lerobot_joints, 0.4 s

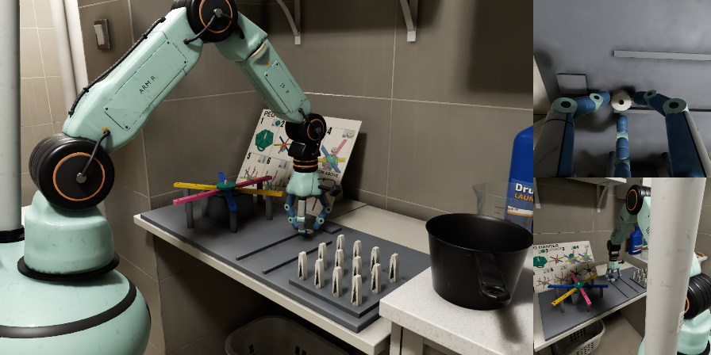R joints 8 33 100 1 39 -161, 487 -70 41, 0 0 -100, -88 47 0, 38, tips 0 -28 146, 23 13 146, -23 13 145. Torso joints 257. Base. Camera -288 -783 479, 65 71 -28, 73 -68 -2
{"j1.pos": 7.7, "j2.pos": 32.6, "j3.pos": 99.7, "j4.pos": 1.5, "j5.pos": 39.2, "j6.pos": -160.8, "grip.pos": 27, "thumb_x.pos": 0.0, "thumb_y.pos": -28.1, "thumb_z.pos": 145.8, "index_x.pos": 22.6, "index_y.pos": 13.0, "index_z.pos": 145.8, "middle_x.pos": -23.1, "middle_y.pos": 13.5, "middle_z.pos": 145.5, "t1.pos": 257.3, "forward.pos": 0.0, "left.pos": 0.0, "turn_left.pos": 0.0}

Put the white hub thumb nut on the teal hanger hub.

{"j1.pos": 7.7, "j2.pos": 33.6, "j3.pos": 99.7, "j4.pos": 1.6, "j5.pos": 38.2, "j6.pos": -160.9, "grip.pos": 22, "thumb_x.pos": 0.0, "thumb_y.pos": -24.2, "thumb_z.pos": 144.9, "index_x.pos": 17.5, "index_y.pos": 10.4, "index_z.pos": 144.6, "middle_x.pos": -18.3, "middle_y.pos": 10.2, "middle_z.pos": 144.1, "t1.pos": 257.3, "forward.pos": 0.0, "left.pos": 0.0, "turn_left.pos": 0.0}
